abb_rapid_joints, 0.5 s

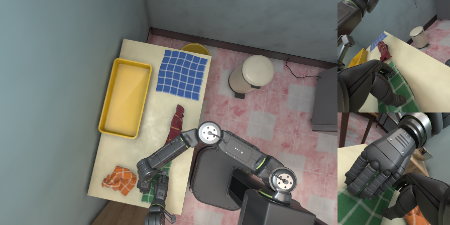R joints 84 24 -91 75 114 -59 -51, 551 0 37, 0 1 -100, -5 100 1, 56, tips 12 5 104, 17 74 105, 3 74 105, -10 74 102, -23 76 91. L joints 91 33 -101 101 105 -44 -26, 472 -2 36, 0 -1 -100, -6 100 -1, 56, tips 13 -5 104, 18 -74 106, 4 -74 105, -11 -74 102, -23 -76 91. Torso joints 587. Base. Camera 525 -288 995, 2 -7 -100, -97 -26 0
T_ROB_R: MoveAbsJ [84.5,23.8,-91.0,74.9,114.2,-58.6,-50.7], vmax, fine, tool0;
T_ROB_R: g_MoveTo 55.9;
T_ROB_R: Set_thumb [12.3,5.0,104.2];
T_ROB_R: Set_index [17.4,73.5,105.0];
T_ROB_R: Set_middle [3.3,73.6,105.3];
T_ROB_R: Set_ring [-10.4,74.0,102.4];
T_ROB_R: Set_little [-23.3,75.9,91.4];
T_ROB_L: MoveAbsJ [91.4,32.7,-101.4,101.2,104.9,-44.5,-26.2], vmax, fine, tool0;
T_ROB_L: g_MoveTo 56.0;
T_ROB_L: Set_thumb [12.8,-5.1,104.1];
T_ROB_L: Set_index [17.7,-73.9,105.6];
T_ROB_L: Set_middle [3.6,-73.5,105.2];
T_ROB_L: Set_ring [-10.6,-74.0,102.1];
T_ROB_L: Set_little [-23.4,-76.0,91.4];
Set_torso [587.2];
Set_base [0.0,0.0,0.0];

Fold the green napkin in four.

T_ROB_R: MoveAbsJ [83.5,23.6,-92.3,74.4,114.4,-57.0,-51.8], vmax, fine, tool0;
T_ROB_R: g_MoveTo 56.1;
T_ROB_R: Set_thumb [12.4,5.0,104.2];
T_ROB_R: Set_index [17.4,73.7,105.0];
T_ROB_R: Set_middle [3.4,74.0,105.3];
T_ROB_R: Set_ring [-10.4,74.2,102.4];
T_ROB_R: Set_little [-23.1,76.0,91.5];
T_ROB_L: MoveAbsJ [89.8,32.4,-102.1,100.7,103.6,-43.2,-26.6], vmax, fine, tool0;
T_ROB_L: Set_thumb [12.9,-5.2,104.1];
T_ROB_L: Set_index [17.7,-74.0,105.6];
T_ROB_L: Set_middle [3.6,-73.7,105.2];
T_ROB_L: Set_ring [-10.6,-74.2,102.0];
T_ROB_L: Set_little [-23.3,-76.0,91.4];
Set_torso [588.1];
Set_base [0.0,-0.2,0.0];
